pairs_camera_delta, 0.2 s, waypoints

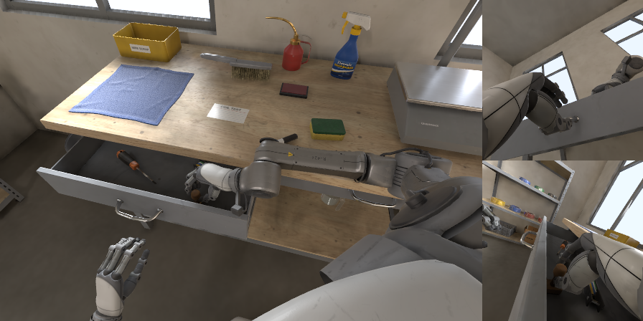R -130 98 710, -47 55 69, -76 -65 1, 23, tips 15 30 134, 26 70 136, 6 69 135, -11 64 131. L -253 227 616, 35 -61 71, 14 78 61, 32, tips 15 -26 134, 25 -75 135, 6 -75 135, -11 -75 131. Camera 668, 0 -65 -76

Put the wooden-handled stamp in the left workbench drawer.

R: position x=+1 y=+1 z=+1 rotation rx=+0.0 ry=+0.1 rz=+0.0 grip=-15 thumb thumb_x=-2 thumb_y=+8 thumb_z=-2 index index_x=-1 index_y=-5 index_z=-1 middle middle_x=+0 middle_y=-1 middle_z=+0 ring ring_x=+0 ring_y=+1 ring_z=+0 | L: grip=+1 thumb thumb_x=+0 thumb_y=+0 thumb_z=+0 index index_x=+0 index_y=-1 index_z=+1 middle middle_x=+0 middle_y=+0 middle_z=+0 ring ring_x=+0 ring_y=-1 ring_z=+0
